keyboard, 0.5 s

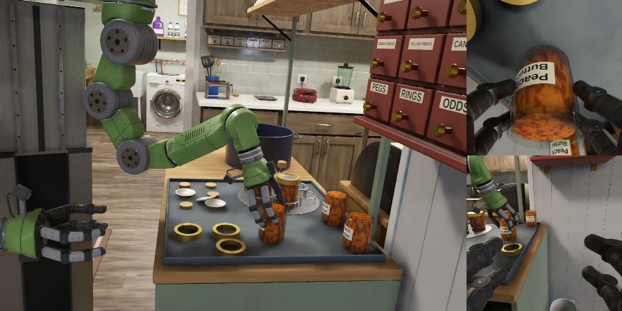R -227 340 661, 96 0 26, 26 0 -96, 81, tips 18 -49 147, 18 48 146, -18 48 146, -18 -49 147. L 127 407 924, 40 90 -14, 34 0 94, 54, tips 19 35 146, 18 -35 146, -18 -35 146, -18 35 147. Base. Camera 485, 2 27 96, 100 -7 0

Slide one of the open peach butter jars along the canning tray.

L> f1 z21 thumb 0 22 2 index 0 -27 3 middle 0 -28 4 ring 0 29 3
